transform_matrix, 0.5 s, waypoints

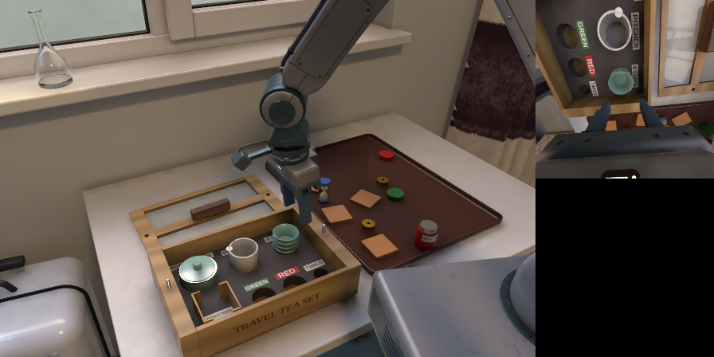R 382 286 114, 5 -12 -99, 94 33 1, 52. Base. Camera -236 413 594, 83 -10 -55, -13 -99 -1
matrix: -0.327 0.943 0.055 0.382 0.935 0.332 -0.124 0.286 -0.135 0.011 -0.991 0.114; gripper: 0.052
base: 0.000 0.000 0.000

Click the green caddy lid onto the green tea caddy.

matrix: -0.330 0.944 0.022 0.475 0.942 0.331 -0.050 0.123 -0.054 0.005 -0.999 0.083
